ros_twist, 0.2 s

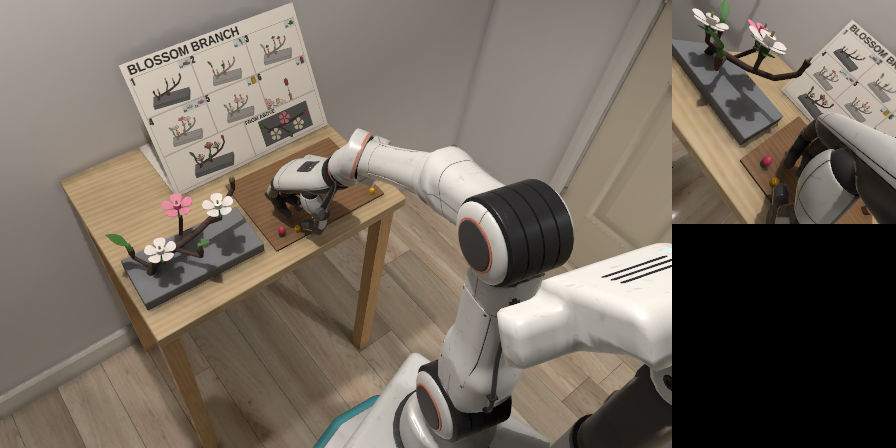R 527 -179 29, -1 0 -100, 100 2 -1, 13, tips 24 42 155, 24 91 157, 9 62 105, -14 57 94, -30 55 85. Base. Camera 44 412 997, 34 -52 -79, -80 -59 4

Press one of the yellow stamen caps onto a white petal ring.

twist: {linear: {x: -0.002, y: 0.009, z: -0.043}, angular: {x: 0.00, y: 0.00, z: 0.00}}
gripper: {position: 0.008}
thumb: {thumb_x: 0.000, thumb_y: 0.000, thumb_z: 0.000}
index: {index_x: 0.003, index_y: -0.011, index_z: 0.001}
middle: {middle_x: 0.000, middle_y: 0.000, middle_z: 0.000}
ring: {ring_x: 0.000, ring_y: 0.000, ring_z: 0.000}
little: {little_x: 0.000, little_y: 0.000, little_z: 0.000}
cmd_vel: {linear: {x: 0.000, y: 0.000}, angular: {z: 0.00}}
